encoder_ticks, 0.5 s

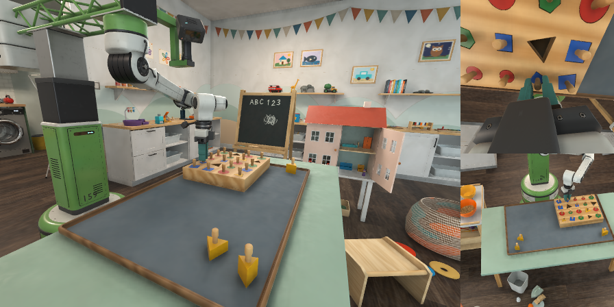R joints -101 76 105 133 -69 -89 -51, 553 148 819, 0 0 -100, 30 -95 0, 22. Torso joints 364. Base. Camera 1018 -572 1050, -41 88 -24, 90 43 3
900,2908,3248,3560,1261,1038,1462,22,364,0,0,2048

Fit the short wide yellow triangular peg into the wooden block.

988,2942,3148,3586,1168,986,1364,32,364,0,0,2048
